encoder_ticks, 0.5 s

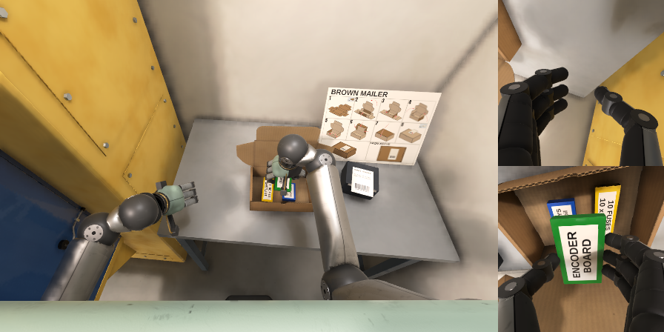R joints 14 -5 -4 96 -59 -100 -21, 556 -123 980, 28 -5 -96, 12 99 -2, 52, tips 0 -36 145, 23 36 146, 0 34 147, -23 34 147. L joints -15 25 -4 129 -44 -64 -14, 469 210 1011, 61 -11 -78, -11 97 -22, 33, tips 0 27 145, 23 -24 146, 0 -24 146, -23 -25 147. Torso joints 926. Base. Head 0 54. Camera 126 1 1643, 58 0 -81, 0 -100 0
2211,1990,1998,3144,1378,913,1811,52,0,-36,145,23,36,146,0,34,147,-23,34,147,1879,2331,2008,3519,1552,1319,1893,33,0,27,145,23,-24,146,0,-24,146,-23,-25,147,926,0,0,2048,2047,2667

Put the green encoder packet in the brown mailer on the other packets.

2288,2002,1983,2923,1409,957,1768,38,0,-24,142,23,36,146,0,24,145,-23,24,146,1878,2331,2008,3519,1551,1320,1893,33,0,27,145,23,-24,146,0,-23,146,-23,-25,147,926,0,0,2048,2046,2667
